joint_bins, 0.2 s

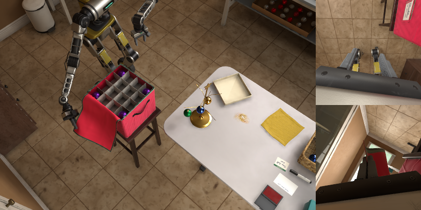R joints 9 42 50 39 -94 38 56, 390 -765 762, 84 -39 -38, 6 76 -65, 2. L joints 97 0 -81 75 -85 100 56, 434 -65 1006, 0 0 -100, -34 -94 0, 56. Torso joints 370. Base. Camera 1385 -1103 2569, -31 38 -87, 81 58 -3

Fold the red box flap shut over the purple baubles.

136 135 138 125 121 127 101 0 128 128 128 128 128 128 128 131 128 128 128 128
